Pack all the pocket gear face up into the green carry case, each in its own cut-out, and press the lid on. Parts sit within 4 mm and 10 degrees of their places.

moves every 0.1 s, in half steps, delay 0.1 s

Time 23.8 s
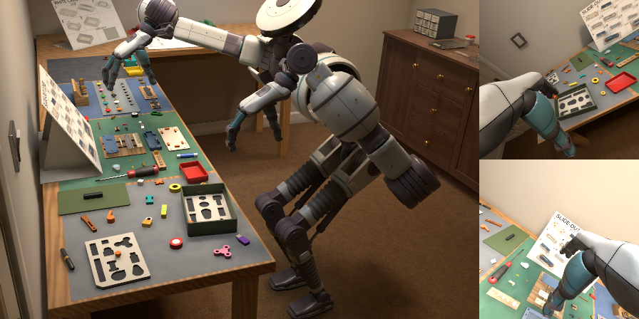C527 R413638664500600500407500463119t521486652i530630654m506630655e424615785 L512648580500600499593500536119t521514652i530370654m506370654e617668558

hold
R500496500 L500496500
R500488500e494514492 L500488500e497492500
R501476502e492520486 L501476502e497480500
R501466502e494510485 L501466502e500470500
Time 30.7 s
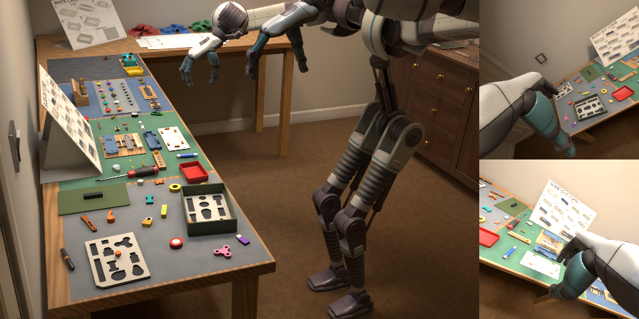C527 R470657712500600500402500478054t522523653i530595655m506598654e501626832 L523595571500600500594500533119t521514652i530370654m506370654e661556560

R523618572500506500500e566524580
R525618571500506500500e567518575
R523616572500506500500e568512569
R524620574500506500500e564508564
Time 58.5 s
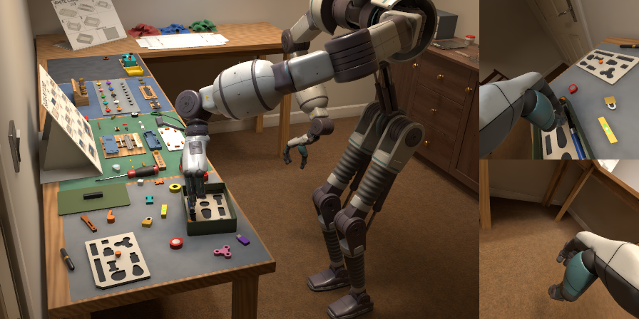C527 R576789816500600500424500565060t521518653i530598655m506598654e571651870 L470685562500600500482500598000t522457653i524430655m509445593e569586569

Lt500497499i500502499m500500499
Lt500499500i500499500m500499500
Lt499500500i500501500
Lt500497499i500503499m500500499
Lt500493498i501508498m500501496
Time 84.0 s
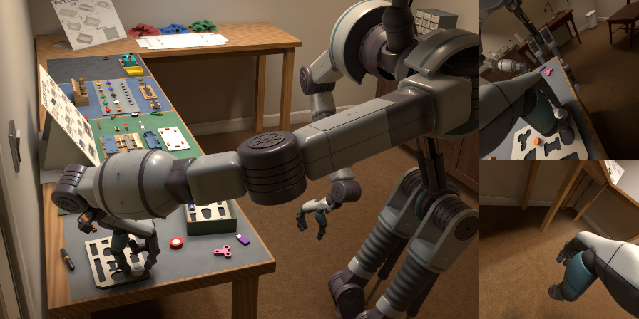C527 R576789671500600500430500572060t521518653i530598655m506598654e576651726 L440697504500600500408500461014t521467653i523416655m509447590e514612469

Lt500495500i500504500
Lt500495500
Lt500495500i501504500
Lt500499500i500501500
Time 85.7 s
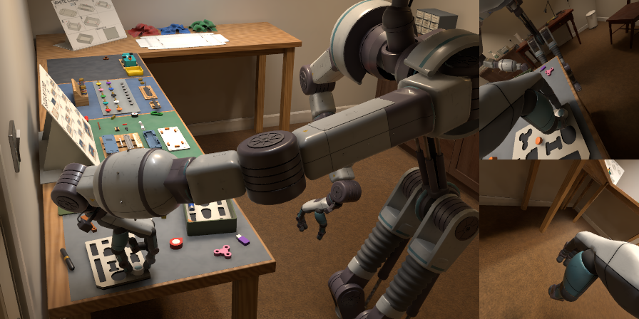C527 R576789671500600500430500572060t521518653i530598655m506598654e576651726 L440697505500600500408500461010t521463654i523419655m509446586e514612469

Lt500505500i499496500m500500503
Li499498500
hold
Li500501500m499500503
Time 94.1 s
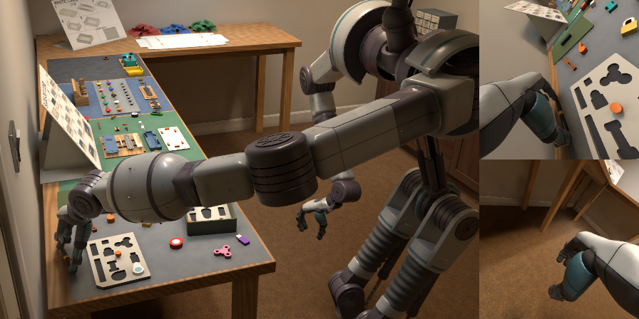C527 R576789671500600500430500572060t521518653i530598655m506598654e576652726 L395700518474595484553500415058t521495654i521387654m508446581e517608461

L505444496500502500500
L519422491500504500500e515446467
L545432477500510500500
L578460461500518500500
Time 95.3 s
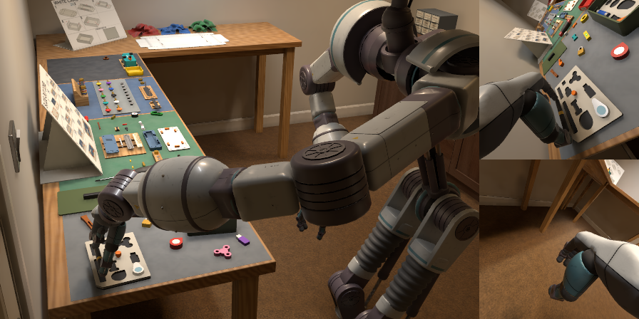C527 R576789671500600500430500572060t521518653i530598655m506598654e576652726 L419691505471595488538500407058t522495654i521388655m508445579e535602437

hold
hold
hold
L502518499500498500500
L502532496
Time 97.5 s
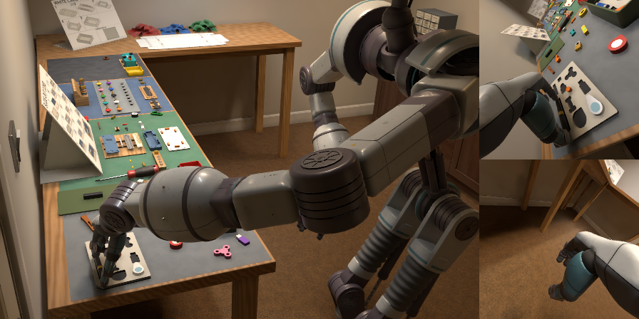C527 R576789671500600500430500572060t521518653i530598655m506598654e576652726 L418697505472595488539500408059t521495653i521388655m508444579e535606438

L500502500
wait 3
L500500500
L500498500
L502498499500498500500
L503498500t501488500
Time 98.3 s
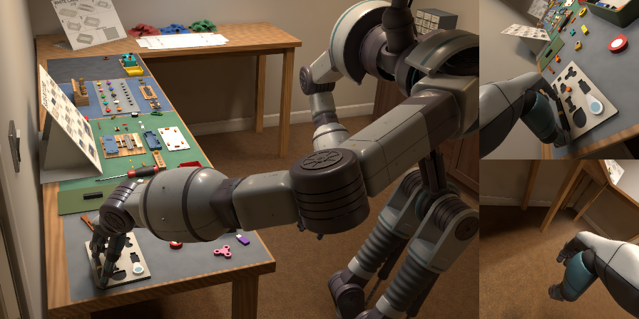C527 R576789671500600500430500572060t521518653i530598655m506598654e576652726 L418697505472595488540500408059t521495653i521388655m508444579e535606438

L503500500e498488501
Le497492502
L499502498
hold
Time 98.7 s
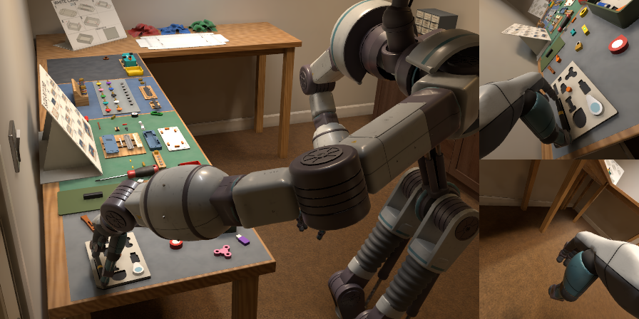C527 R576789671500600500430500572060t521518653i530598655m506598654e576651726 L419697505471595488540500408059t521495653i521388655m508444579e535604438

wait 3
Lt501494500i501506500
Lt500499500i499500500
Lt500501500i500499500
hold
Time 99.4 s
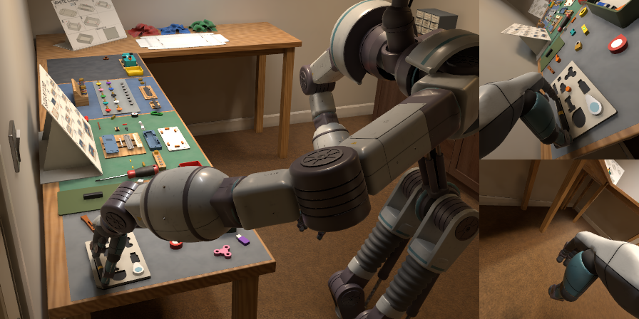C527 R576789671500600500430500572060t521518653i530598655m506598654e576652726 L419697504471595488540501408060t522496653i520387654m508444579e535605438

Lt500501500i501500500
Lt500501500i500499500
Lt500504500i500496500
hold
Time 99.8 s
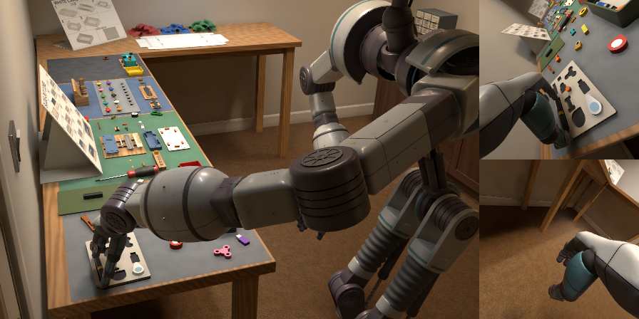C527 R576789671500600500430500572060t521518653i530598655m506598654e576652726 L419697504471595488540501408062t521498653i521386654m508444579e535605438

Lt500502500
Li500501500m500501506
Lm500502509
Li501501500m500502509
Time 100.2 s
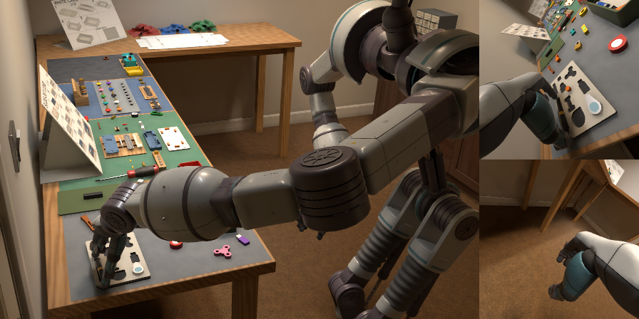C527 R576789671500600500430500572060t521518653i530598655m506598654e576652726 L419697504472595488540500408066t521501653i521383654m508445584e535605438

L500500503m500500507
Lm500500505
L499500506
L498500507
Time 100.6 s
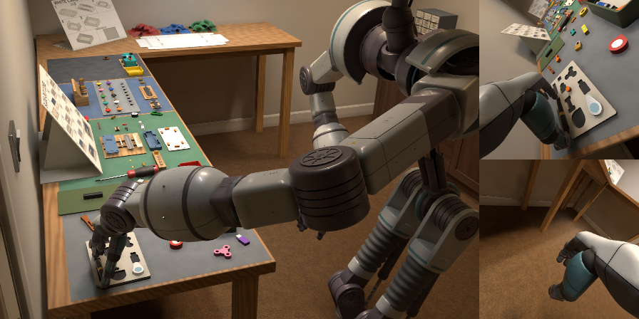C527 R576789671500600500430500572060t521518653i530598655m506598654e576652726 L419697505472595488540500408065t521501653i521384654m508446592e535605438

L496500508
L496500505
L496500505
L498500504
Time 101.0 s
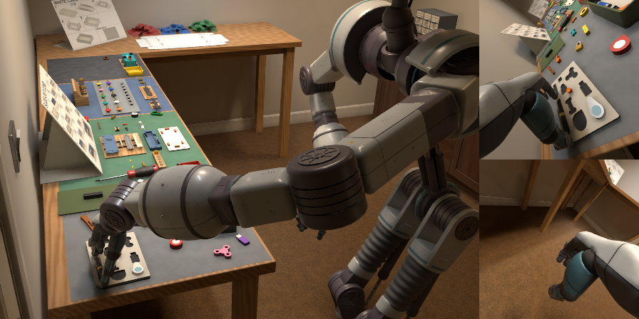C527 R576789671500600500430500572060t521518653i530598655m506598654e576652726 L418697506472595488540500408065t521501653i522384654m508446592e534605439

L500500503
Lm500500501
hold
L502500496
L502500493
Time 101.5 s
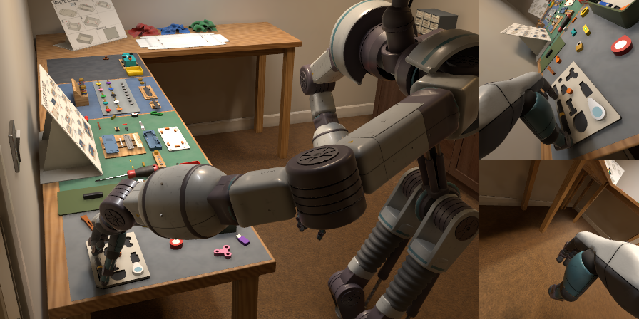C527 R576789671500600500430500572060t521518653i530598655m506598654e576652726 L418697507472595488540500408065t521501653i522384654m508446593e534605439

hold
hold
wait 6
L500498503
L498498504
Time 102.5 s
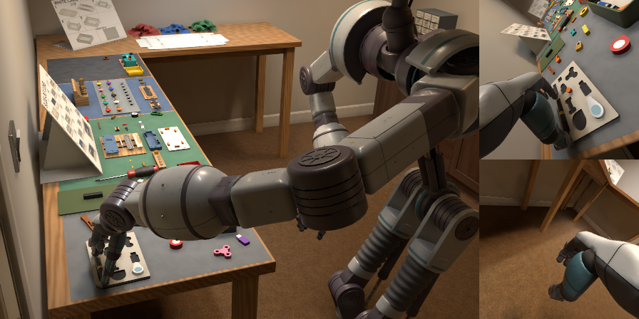C527 R576789671500600500430500572060t521518653i530598655m506598654e576652726 L418697506472595488540500408065t521501653i522384654m508446593e534605439

L496498505
L496500505
L498500507
L498500507
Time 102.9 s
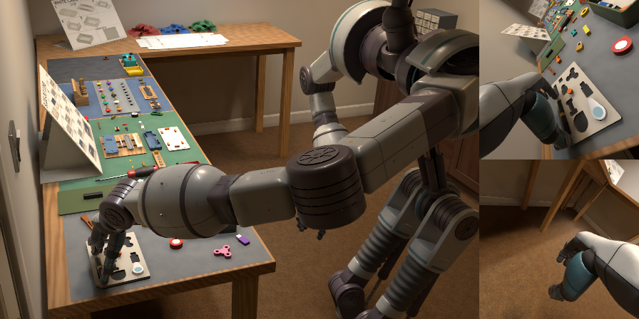C527 R576789671500600500430500572060t521518653i530598655m506598654e576652726 L418697507472595488540500408065t521501653i522384654m508446593e533605439

hold
hold
L502500493
L505500489
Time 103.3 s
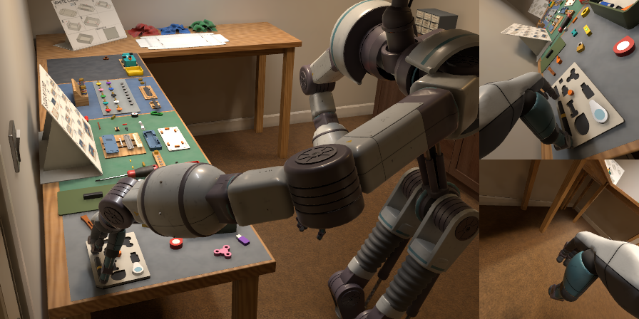C527 R576789671500600500430500572060t521518653i530598655m506598654e576652726 L417697508472595488540500408065t521501653i522384654m508446593e533605439

hold
hold
hold
L500484500
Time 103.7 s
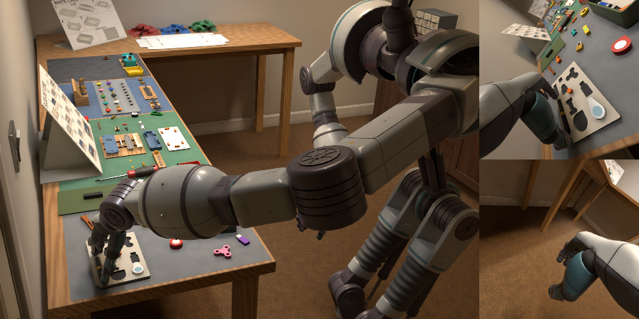C527 R576789671500600500430500572060t521518653i530598655m506598654e576652726 L418697506471595488540500408065t521501653i522384654m508446593e534605439

L500464500e501474494
L500446500
L500444500
L500456500
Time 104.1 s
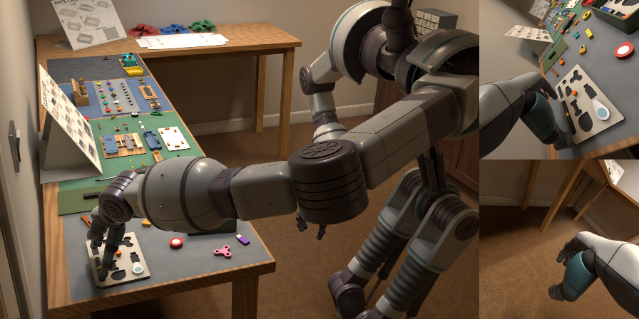C527 R576789671500600500430500572060t521518653i530598655m506598654e576652726 L418689506471595488540500408065t521501653i522384654m508446593e535599437

L500470500
L500486500
L499494498
hold
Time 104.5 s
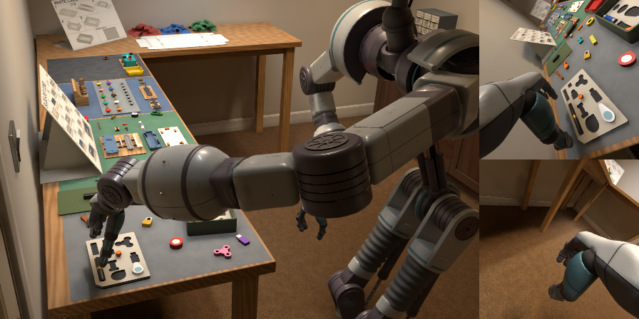C527 R576789671500600500430500572060t521518653i530598655m506598654e576652726 L418684507472595488540500408065t521501653i522384654m508446593e535598437

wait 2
Li500499500
Lt500503500i500496500
Lt500508500i500491500
Lt500511499i500491499
Lt500509499i500493499
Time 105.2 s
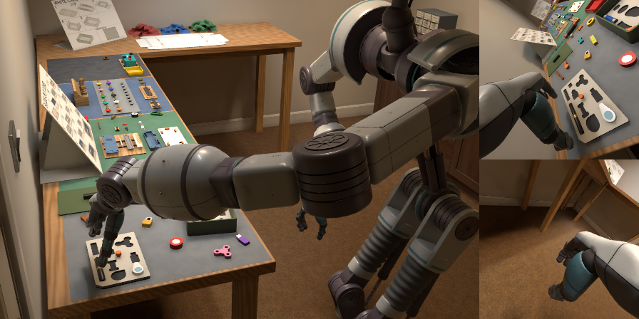C527 R576789671500600500430500572060t521518653i530598655m506598654e576652726 L418684506472595488540500408075t521507653i521375654m508446593e535598437

Li500496499
hold
hold
hold
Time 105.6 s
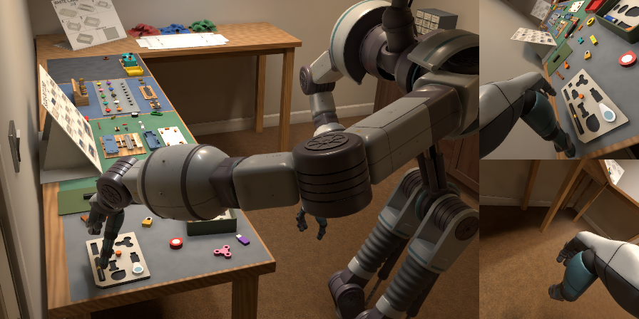C527 R576789671500600500430500572060t521518653i530598655m506598654e576652726 L418684506472595488540500408085t521513652i521370653m508446593e535598437

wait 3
L501496502i500504501
L512484506500496500500t500497501i500510502e504474495
L525466511500492500500t500493501i500513501
L539442519502488499500t500491501i500512501
L553428525500486497500t500490500i500510500
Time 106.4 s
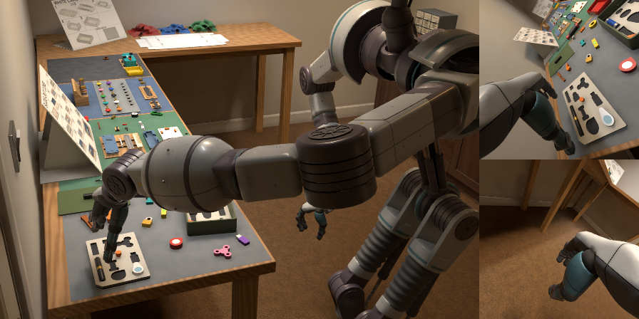C527 R576789671500600500430500572060t521518653i530598655m506598654e576651726 L423677508472595487545500411071t521506653i521385654m508446593e537590434

L562412531500482497500t500490500i500510500e529414479
L568404532500480497500t500489500i500511496e533410481
L570402535502480496500t500489500i501511491e536422481
L570402535502480496500t500490499i502510486e535430484
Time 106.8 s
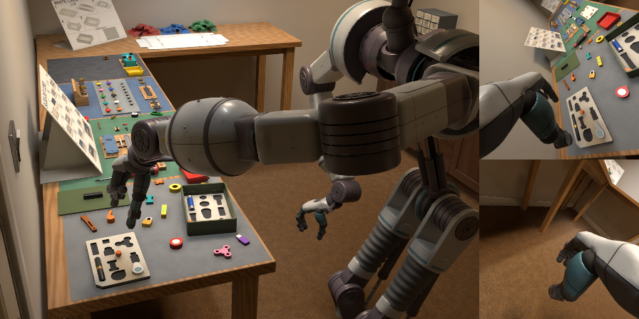C527 R576789671500600500430500572060t521518653i530598655m506598654e576651726 L436658515475596483556500417050t521493653i522400650m508446593e544573430

L572404537502480496500t501490493i502506489e533436488
L571402540502480496500t502489485i501503492e531438492
L568408552504484495500t502490482i501502494e522446499
L562426568505488494500t501494495i501503496e504452512
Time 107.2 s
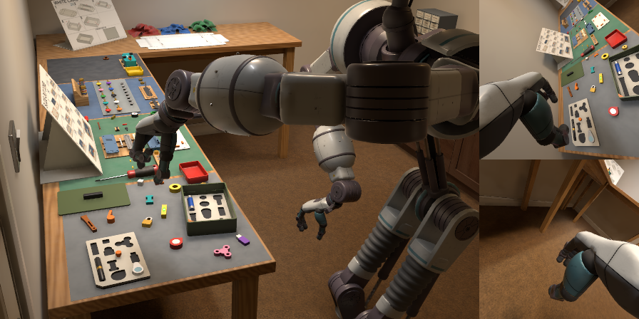C527 R576789671500600500430500572060t521518653i530598655m506598654e576651726 L450640522479596482566500425033t523480643i524406638m508446593e550563428

L543466590507498492500t499503503i500500498e476472528
L521512603507510490500t500499496i500500499e447496543
L493550602507520490500t500499497i500502499e431524551
L473578592507524490500t500499496i500500501e422544557
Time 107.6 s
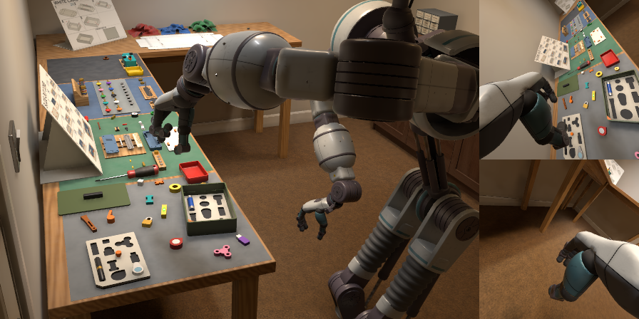C527 R576789671500600500430500572060t521518653i530598655m506598654e576652726 L457637543484598487563500423029t524477636i525408634m508446593e542558436

L463594582507528490500t500500499i500500501e422562557
L461596576507528490500t501499497i500499500e425572560
L460596574506528491500e430580561
L459594577505528494500e436586564
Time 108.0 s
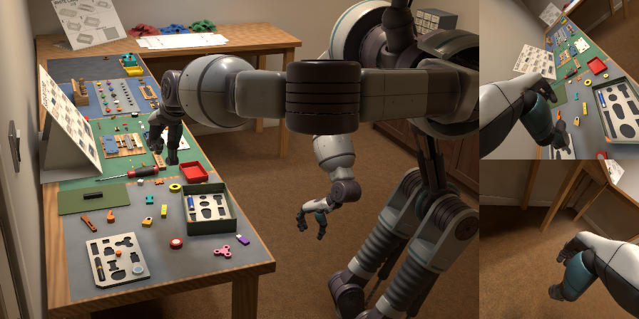C527 R576789671500600500430500572060t521518653i530598655m506598654e576651726 L450656560491599494547499412028t524476634i525408635m508446593e526572448

L459596577505528494500e439596569
L459596577504528492500e442602577
L461596576504528492500e449606582
L463592574504526492500e457602586
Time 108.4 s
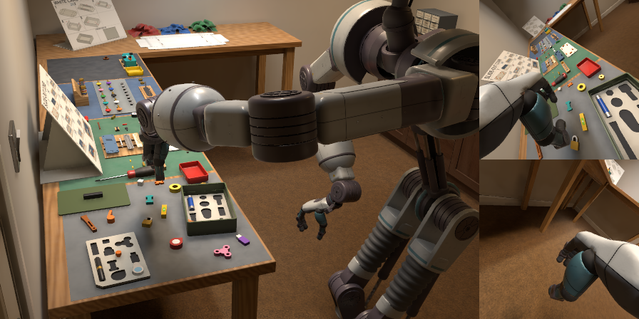C527 R576789671500600500430500572060t521518653i530598655m506598654e576652726 L442676576496600498528499404028t524476633i525408635m508446593e514592464

L466582565502522493500e467588584
L473570554502516496500e475570575
L483550537502510499500e485546553
L489534523
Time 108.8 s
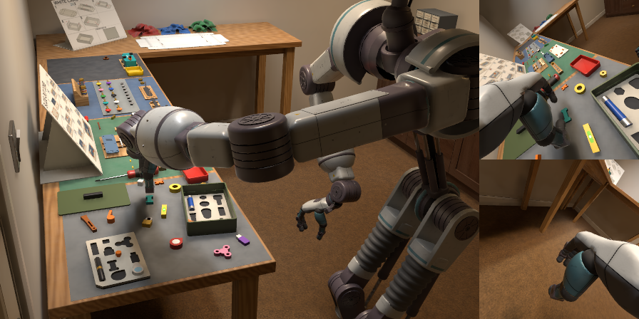C527 R576789671500600500430500572060t521518653i530598655m506598654e576651726 L436691588500600500516500401028t524476633i525408635m508446593e508608480

L494518509
L498508504
hold
hold
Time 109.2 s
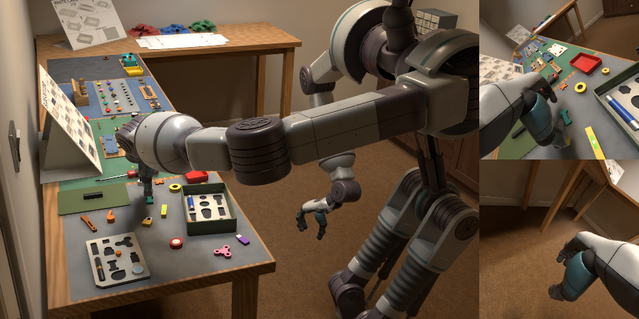C527 R576789671500600500430500572060t521518653i530598655m506598654e576651726 L435693589500600500515500401028t524476633i525408635m508446593e508609482

hold
L499520498
L499540498
L500550500
L498540501
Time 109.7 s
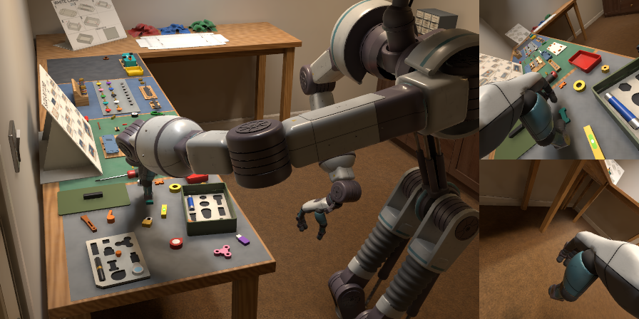C527 R576789671500600500430500572060t521518653i530598655m506598654e576651726 L435699589500600500516500401028t524476633i525408635m508446593e508614483

L501530502e499510508
L502520499e499504506
L500510500e500500503
Le500504500
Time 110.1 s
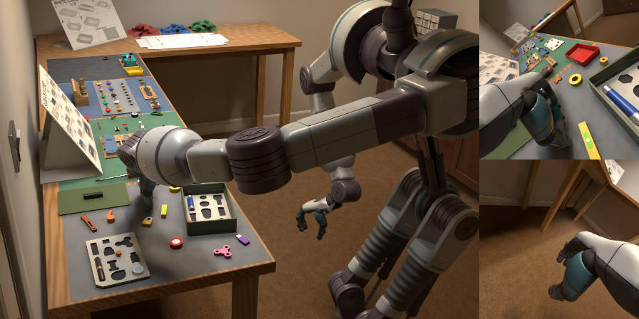C527 R576789671500600500430500572060t521518653i530598655m506598654e576651726 L435704589500600500516500401028t524476633i525408635m508446593e509616484

hold
Li500499501
hold
Li500499502
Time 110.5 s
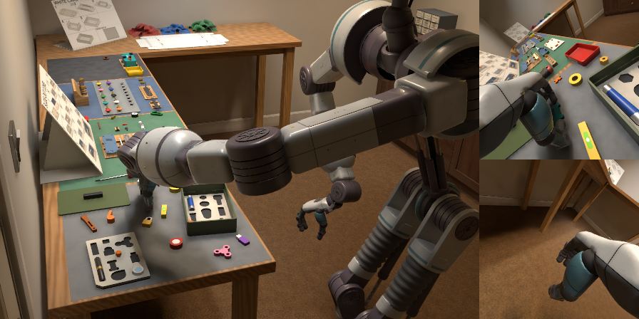C527 R576789671500600500430500572060t521518653i530598655m506598654e576652726 L435704589500600501516501401028t524476633i525408634m508446593e508616484

hold
L502502499i499498502
L502502499t500499500i500501501
L500502500t500496500i501505501
L500502500t500495500i501505500
Lt500495500i501505500
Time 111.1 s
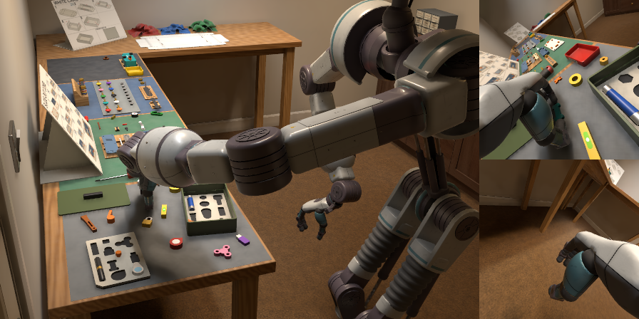C527 R576789671500600500430500572060t521518653i530598655m506598654e576652726 L435704589500600501516501401024t525474633i525411635m508446593e508616484

Li500505500
Lt500501500i499500500
Lt500501499i500501499m500500499
Lt500498499i501503499m500500496
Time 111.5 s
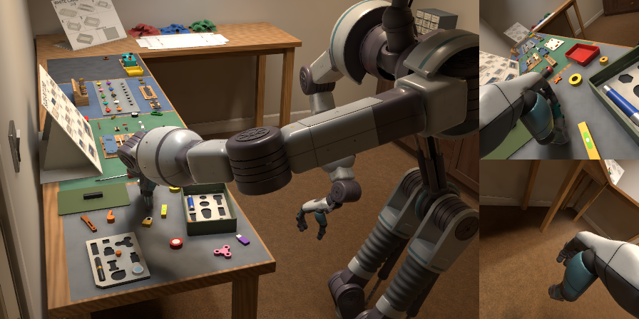C527 R576789671500600500430500572060t521518653i530598655m506598654e576652726 L435704589500600501516501401021t524471634i525414635m508446593e508616484

Lt500497499
Lt500496499i500504499m500500496
Lt500496499i500504499m500500496
Lm500500496
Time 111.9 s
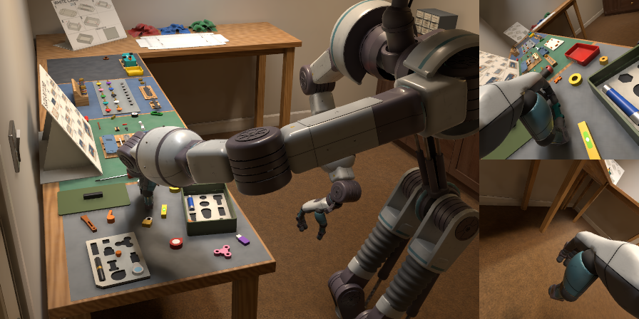C527 R576789671500600500430500572060t521518653i530598655m506598654e576652726 L435704589500600500516500401020t524471633i525415635m508446588e508616484

Lm500500496
Lm500500496
hold
L500496500m500500496
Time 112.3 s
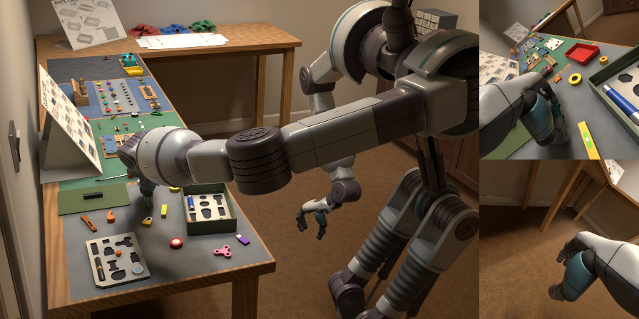C527 R576789671500600500430500572060t521518653i530598655m506598654e576652726 L435704589500600500516500401019t524470633i525415635m508446583e508616484

L500478500
L499456498
L497434482500498500500m500498499
L496428461499496498500e506452461
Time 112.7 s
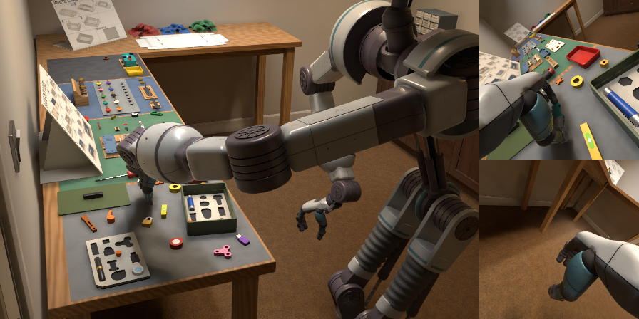C527 R576789671500600500430500572060t521518653i530598655m506598654e576652726 L435698589500600500516500401019t524470633i525415635m508446579e508612481

L489448424499492498500e518462443
L485478395502490499500e528484430
L484500376502490499500e536500424
L485502375500490500500e537502428
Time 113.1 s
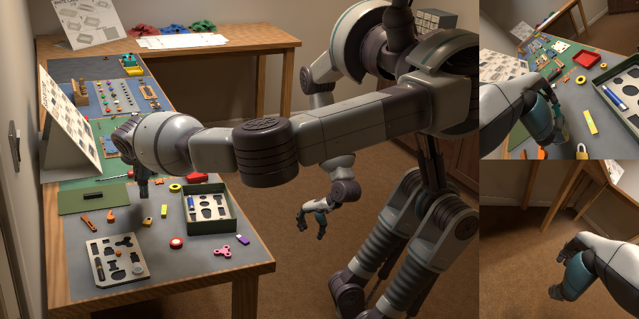C527 R576789671500600500430500572060t521518653i530598655m506598654e576651726 L433689572500600500521500402020t524470633i525415635m508444579e514606467

L485502377499490498500e538502433
L485502377499490498500e537502438
L483500379500490500500e538502443
L483496379500490500500e538500447
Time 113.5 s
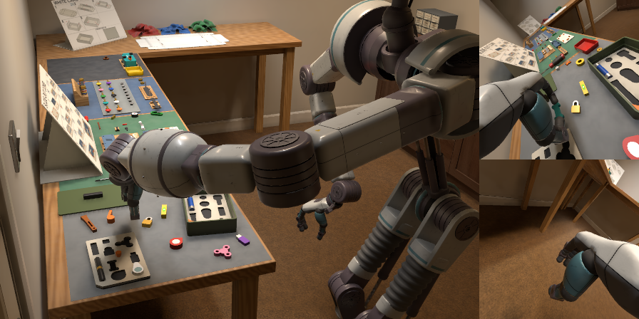C527 R576789671500600500430500572060t521518653i530598655m506598654e576651726 L430690546500600500528500404020t524470633i525415635m508444579e522607454

L485500377499490498500e536502451
L483504379499490498500e534504458
L484508390500490500500e530508466
L487518408500492500500e524512475
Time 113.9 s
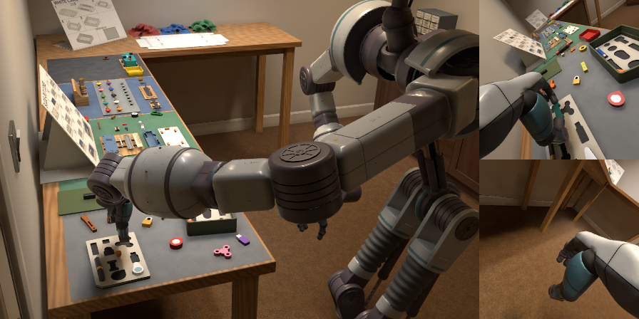C527 R576789671500600500430500572060t521518653i530598655m506598654e576651726 L426690521500600500535500406020t524470633i525415635m508444579e529608445

L494530438e513516488
L495528466
L495516486
hold
